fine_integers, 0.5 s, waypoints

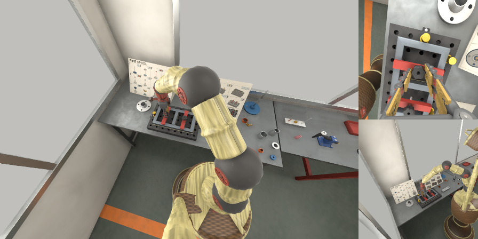R 530 336 108, -1 -1 -100, 100 8 -1, 39. Base. Camera 42 199 891, 49 3 -87, 7 -100 0
53017,33626,10771,21324,23055,-169,3920,0,0,0

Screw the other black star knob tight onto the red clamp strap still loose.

53215,33736,10683,22576,21893,-155,2967,2,-10,0
